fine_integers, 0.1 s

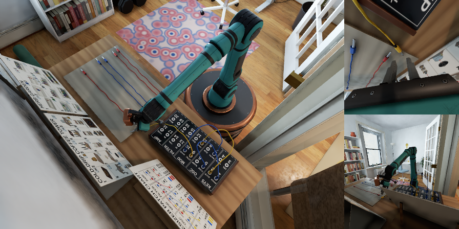R 733 -212 80, 26 -34 -90, 79 62 -1, 27. Base. Camera 1005 149 1113, -39 -23 -89, -60 79 6
73265,-21207,8037,11938,24618,-2767,2681,0,0,0

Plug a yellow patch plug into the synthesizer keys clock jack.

73323,-22188,5988,12394,24405,-2752,2681,10,12,0
